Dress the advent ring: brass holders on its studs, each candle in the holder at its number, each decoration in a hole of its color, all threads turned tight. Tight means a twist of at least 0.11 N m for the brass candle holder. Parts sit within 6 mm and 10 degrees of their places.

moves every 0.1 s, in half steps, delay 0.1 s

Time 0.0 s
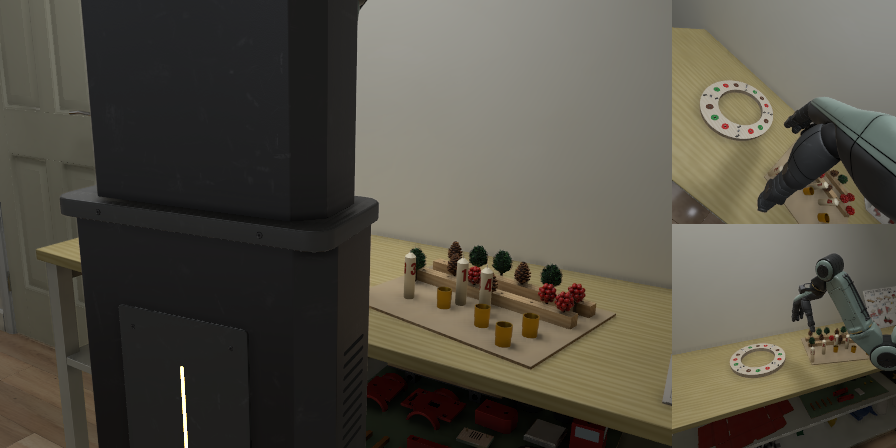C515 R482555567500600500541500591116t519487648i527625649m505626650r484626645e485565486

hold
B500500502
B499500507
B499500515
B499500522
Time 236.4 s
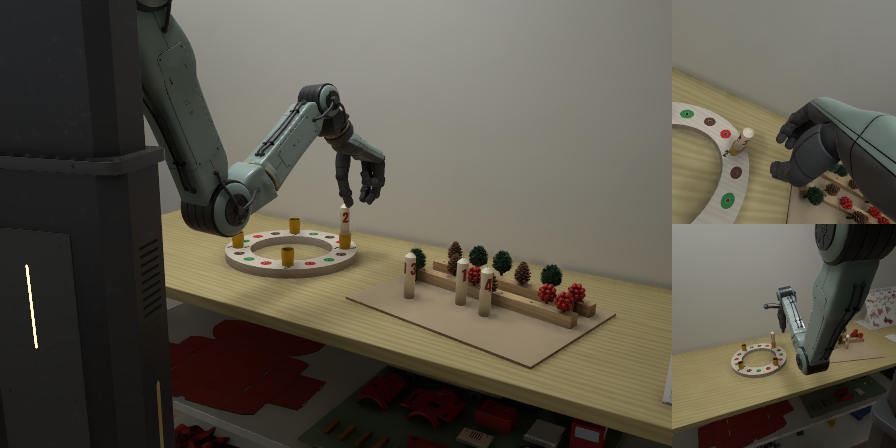C515 R515587617502600503577496564033t519530648i530582650m509582650r487548579e447572532

R538508407500506500500
R541508406498508500500
R541508406498508500500
R541508406498508500500
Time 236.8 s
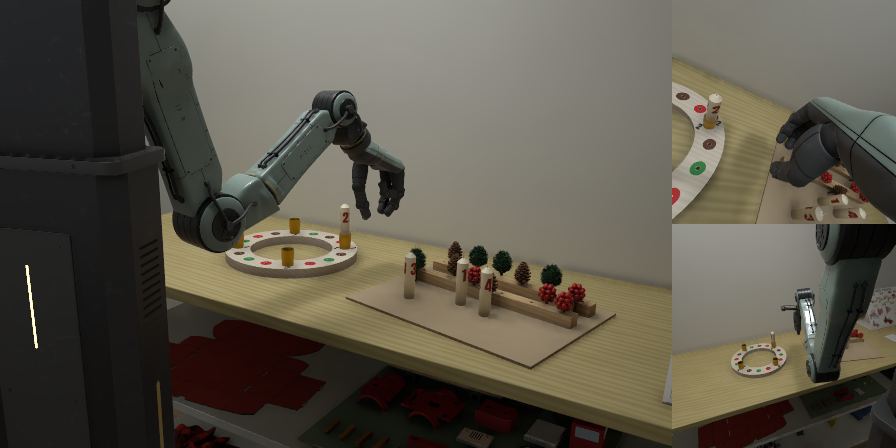C515 R525588597503600503580496560033t519530648i530582650m509582650r487548579e446575522

R541508406498508500500
R540510410500510500500
R536516419500510500500
R530520432498508500500
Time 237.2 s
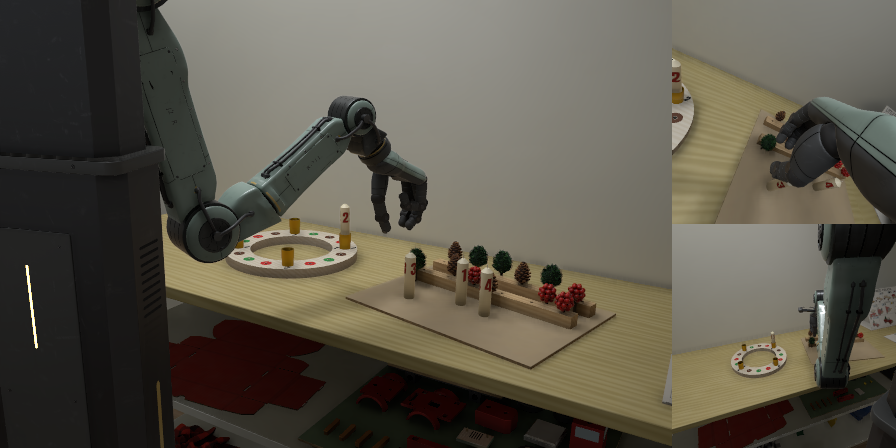C515 R534590576503600503584496554033t519530648i530582650m509582650r487548579e445576515

R518528456
R508532477498502500500
R503520492
hold
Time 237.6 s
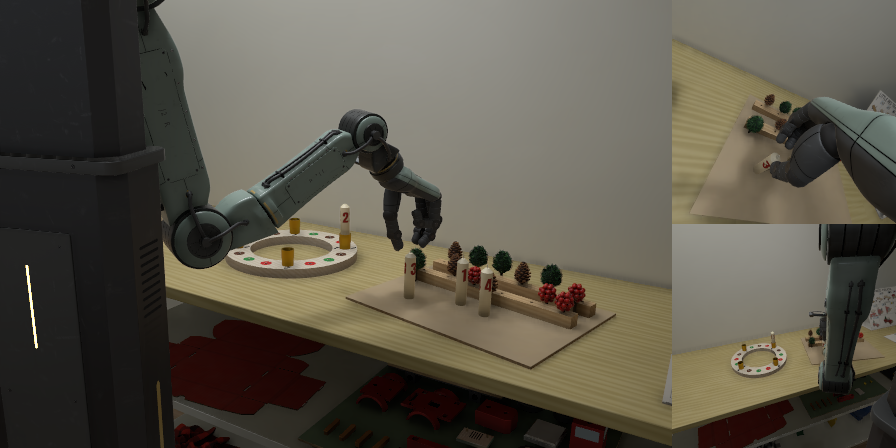C515 R537596568502600502585497552033t519530648i530582650m509582650r487548579e443577512

hold
hold
R500510500
R498522500
R498530500
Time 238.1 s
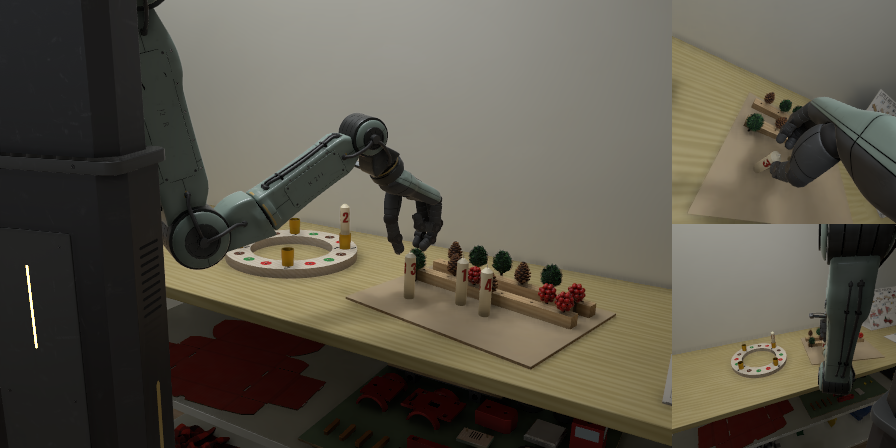C515 R537598568503600502585497552033t519530648i530582650m509582650r487548579e442577512

R500530500
R500526500
R500518500t500502500i500498500m500498500
R500512500t500505500i500495500m500495500
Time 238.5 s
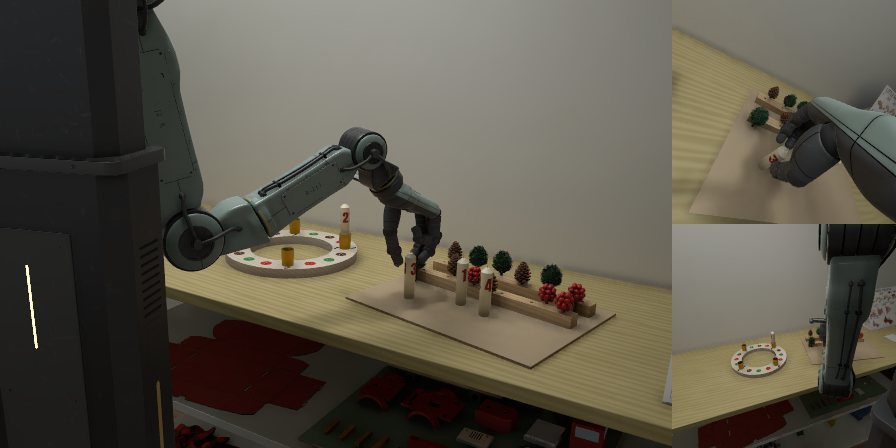C515 R537604568503600502585497552033t519530648i530582650m509582650r487548579e440577511

R500508500i500495500
Rt500504500i500495500m500495500
R500502500t500503500i500495500m500495500
Rt500503500i500495500m500495500
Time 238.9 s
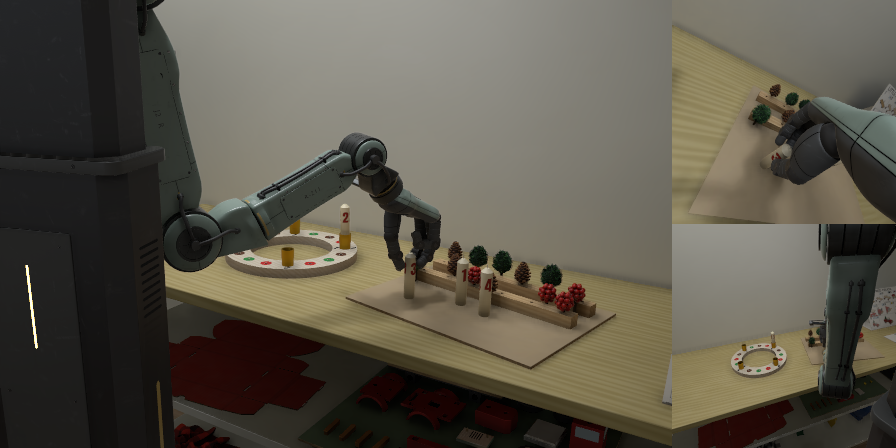C515 R537605568503600502585497552022t520536648i530576650m509576650r487548579e440577511

Rt500503500i500494500m500495500
Rt500499500i500494500m499500500
Ri500494500
Rt500505499i500498499m500497499
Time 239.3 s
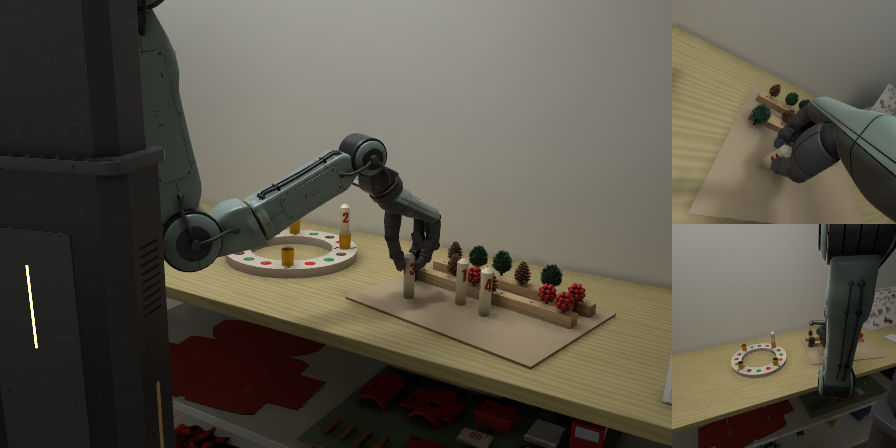C515 R537605568503600502585497552017t520536649i531570651m508573650r487548579e440577511

R500502500t501512497i499497498m500494498r500501497
Ri499499498r500500496
Rt501511497i499497499m500494498
R498496500t501513496i499495498m500492497r500500497
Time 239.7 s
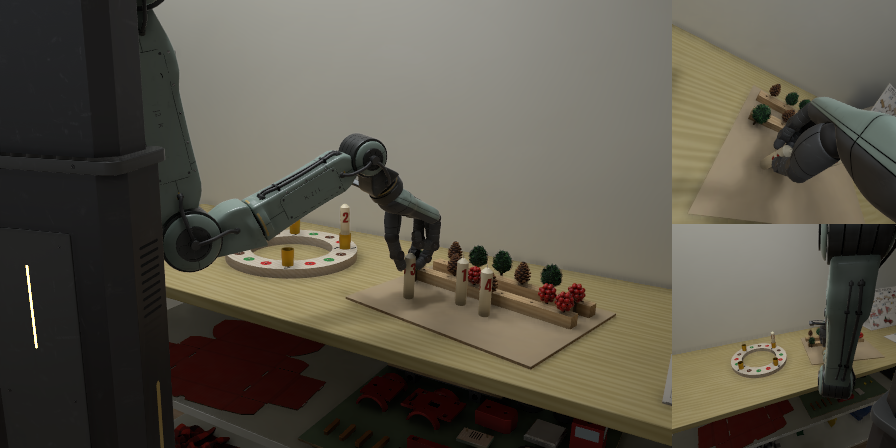C515 R537606568503600502585497552013t520539648i530569649m508572650r487549576e440577511

R498482500t501514496i499494498r500500497
R498466502r500500497
R484454511m499491496r500501497
R464450522r500501497
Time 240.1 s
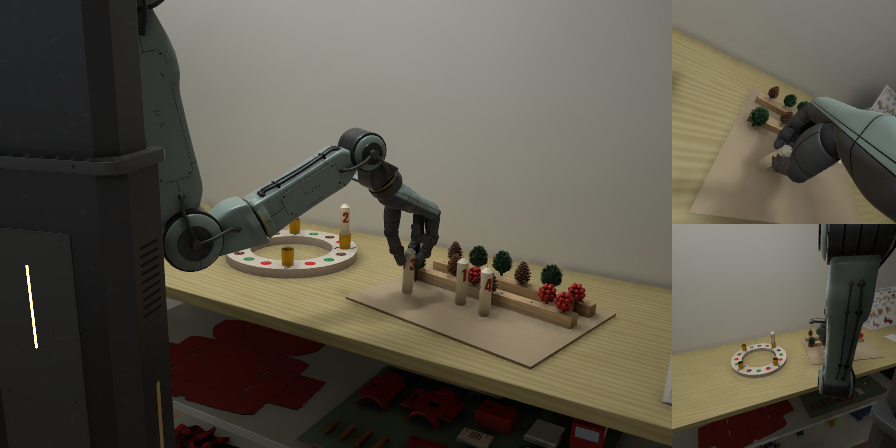C515 R536601568503600502586497552013t520539648i530568649m508572650r487549573e440577512

R439454538500496500500t501515496i499494498r500501497
R418462549t501517495i499493498m500490496r500501497
R410472553500496500500t501519494i499492497m500489495
R407478555500494502500r500501498
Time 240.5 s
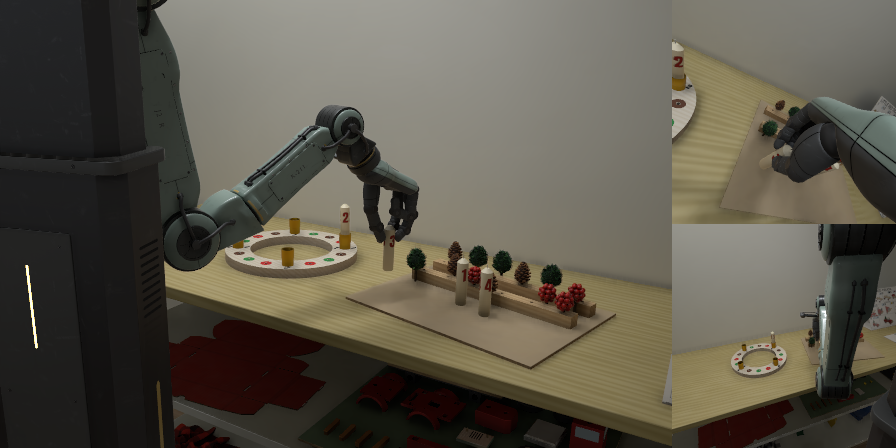C515 R522591577504600502585496553012t520539648i531568649m508572650r487550569e435578512

R407480555500492502500m499489495r500502499
R409480557500492502500i498494498
R407480557500490502500
R407480557500490502500
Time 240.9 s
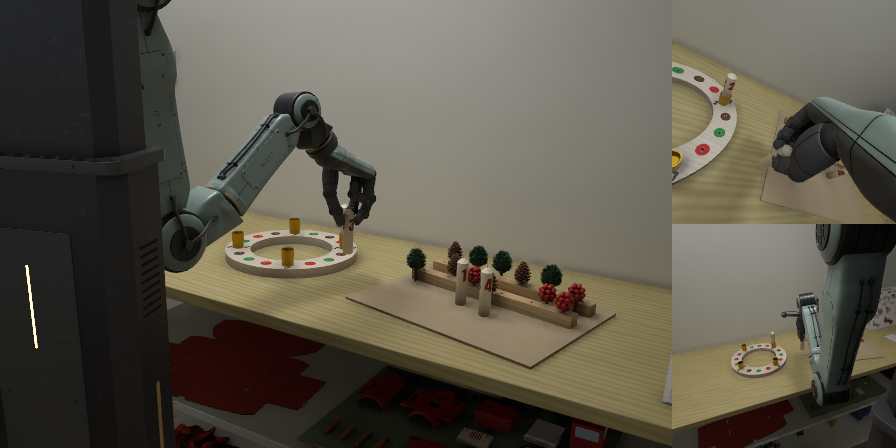C515 R501587589503600502582496558012t520540648i531568649m508572650r487552567e431578512

R407480557502490502500
R411482556502490502500
R420492549500492502500
R434502539500492502500
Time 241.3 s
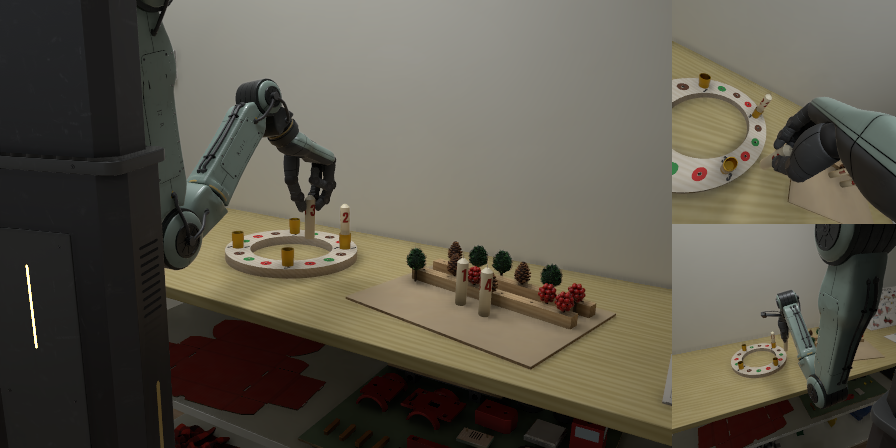C515 R481583600503600502577496563012t520540648i530568649m508572650r487552567e430578515

R459518525
R480528513
R493520505
hold
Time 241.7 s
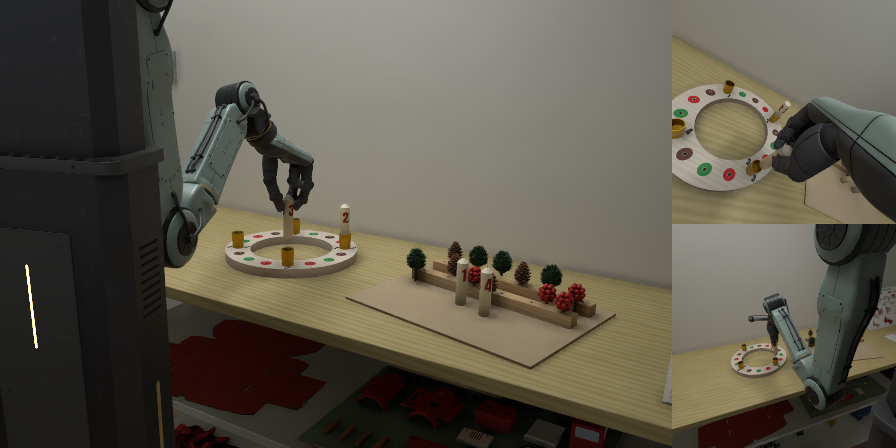C515 R473587605503600502576497565012t520540648i530568649m508572650r487552567e428578513

R500500500
hold
R500502500
R500508502
R499516504
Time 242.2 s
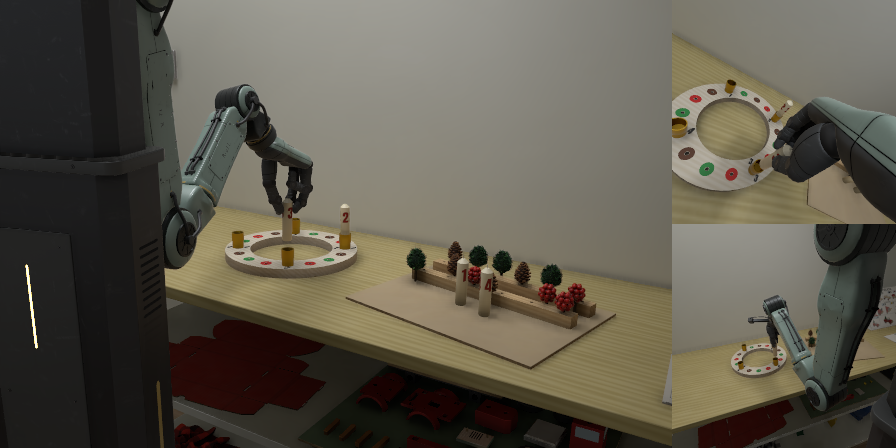C515 R473587605502600502576497565012t520540648i530568649m508572650r487552567e428578513

R499520504
R500518502500498498500
R500514500
R500512500500500500500
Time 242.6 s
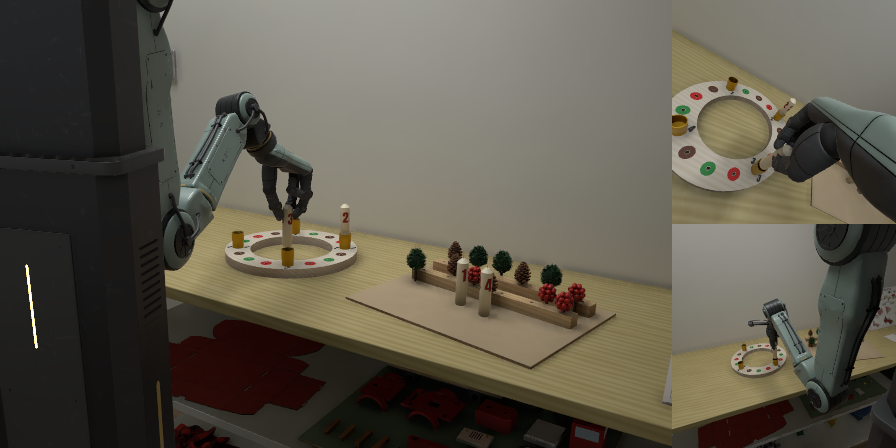C515 R473591606503600502575496566012t520540648i530568649m508572650r487552567e427578511

R500512500
R500512500
hold
R500504500
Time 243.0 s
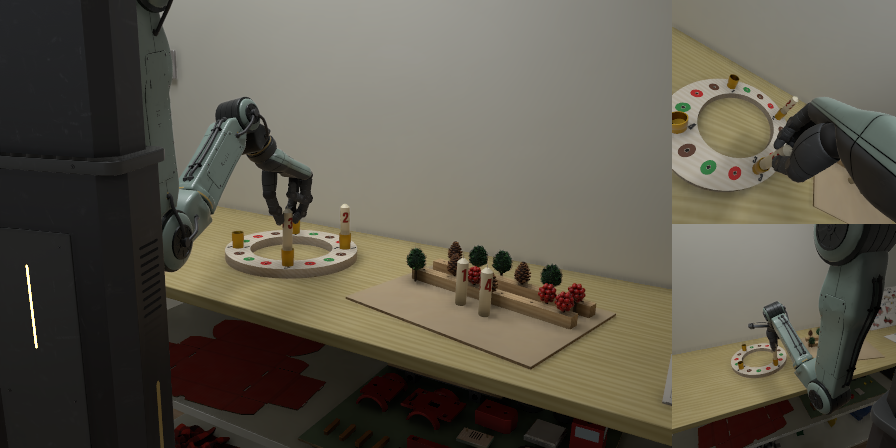C515 R473593606503600502575497566012t520540648i530568649m508572650r487552567e427578510

Rt500518494i499494498m499488495
hold
R500504500t500520493i499493497m499487494
R500512500t501522492i499492497m500486493
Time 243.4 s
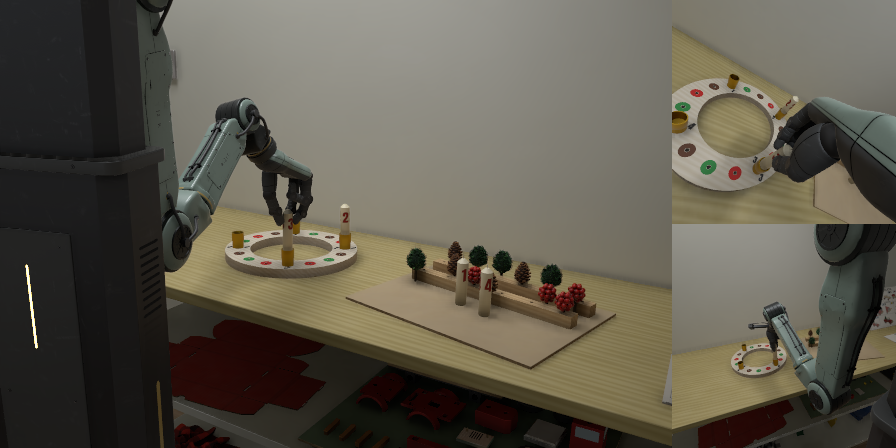C515 R473593606503600502575496566011t520540648i531567649m507572650r487552567e427578510

R500520500
R500524498
R500526498
R500528500
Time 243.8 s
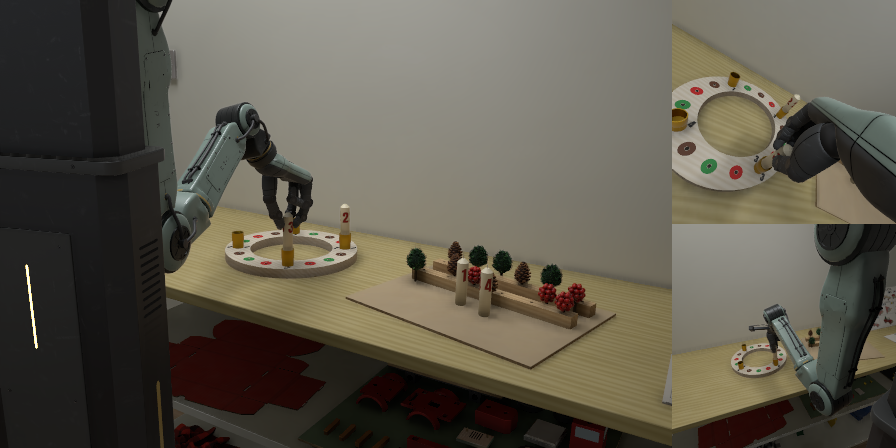C515 R473596606503600502575496566010t520541648i531567649m508573649r487552567e427578509

R500528500
R500522500
hold
R500506498
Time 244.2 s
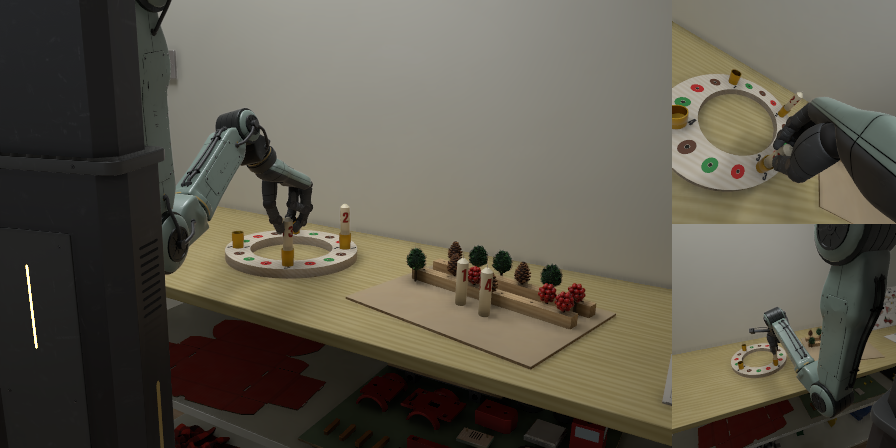C515 R473598606503600503575496566010t520540648i531566649m508572649r487552567e426578508

R500498498
R500496500
hold
hold
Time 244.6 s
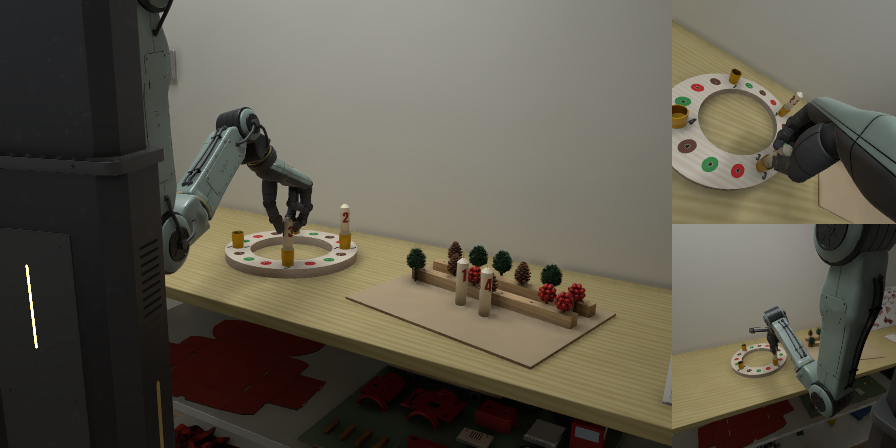C515 R473598606503600502575497566011t520540648i531567649m508573649r487552567e427579508

R500498500t500511497i499497499m500492497
R500500500t500499500i500499500m500499500
Ri500501500m500501500
hold
Rt500500499i500501500m500501500
Rt500499500i500501500
Rt500495500i500506500m500505500r500500501
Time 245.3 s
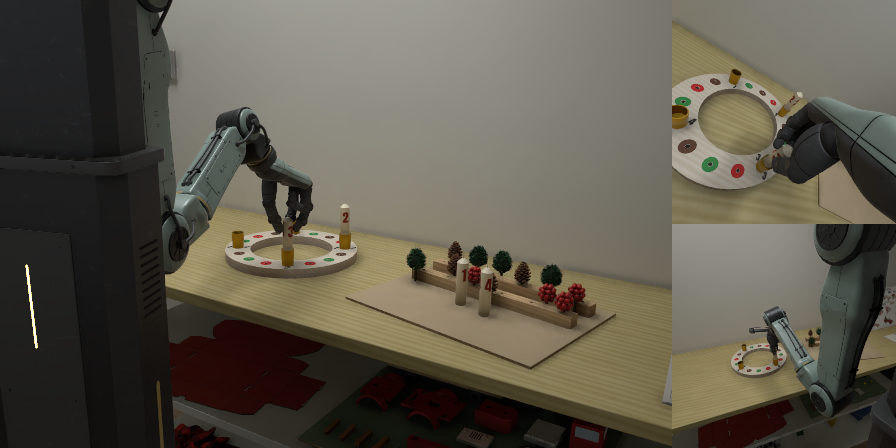C515 R473598606503600502575497566015t520538648i532569649m508575650r487552567e427578508

Rt499494501i500511500m500506500r500498505
Rt499496501i499511501r500499506
R500498500i499505501m500501500r500499506
R500482500m500499500r500499506
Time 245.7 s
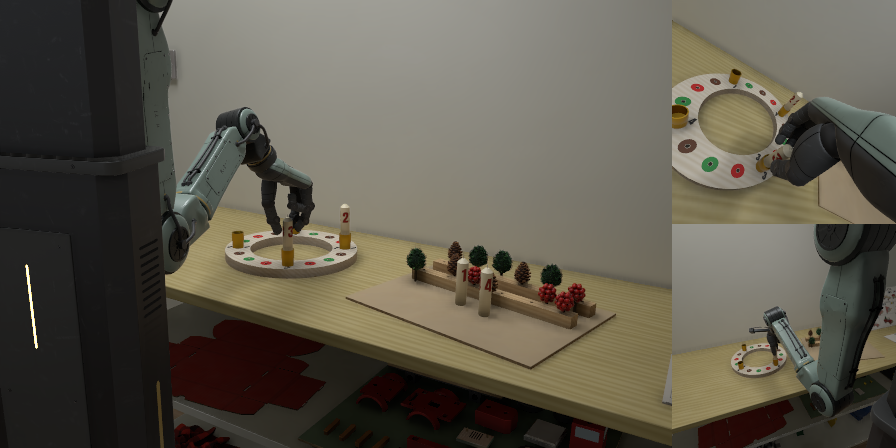C515 R473598606503600502575497566029t520532649i531580650m508581650r487551573e427578508

R502464500t500499500i500501500m500500499r500498505
R507454497t500498500i500502500m500502500r500498504
R516452491
R536464480
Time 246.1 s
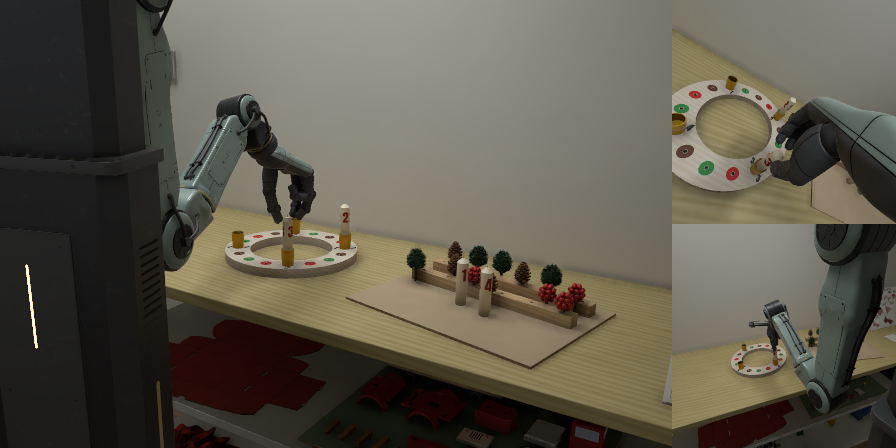C515 R475589605503600502575496566032t519531649i531581650m508581650r487548579e428578512

R560478468498498500500
R578492459500496500500
R587500454500496500500
R590504451500496500500
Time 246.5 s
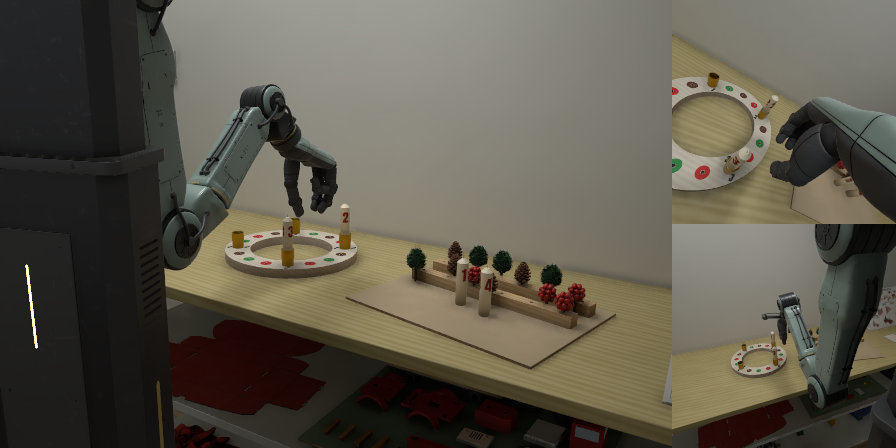C515 R491586597502600502573497568032t519531649i531581650m508582650r487548579e431578513

R590504451500496498500
R590504451500496498500
R592506451500496500500
R592506449500494500500
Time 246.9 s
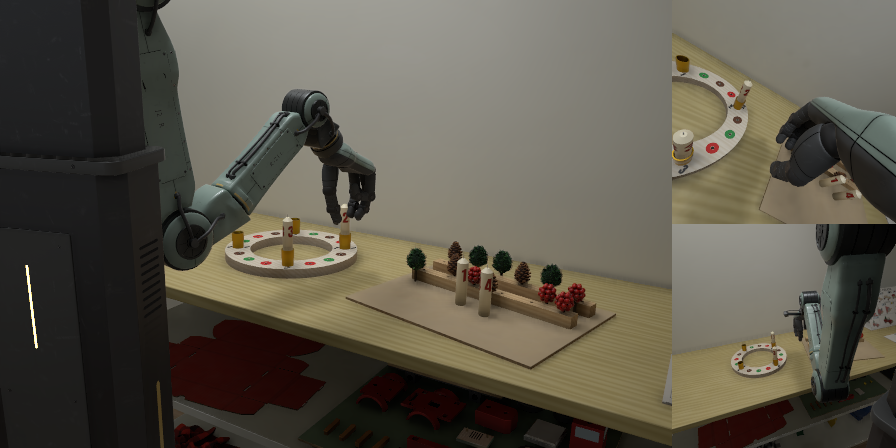C515 R511587586502600503571497570032t519531649i531581650m508582650r487548579e437577513

R592506449498494498500
R590506451498494498500
R590504451500492498500
R590504451500490498500
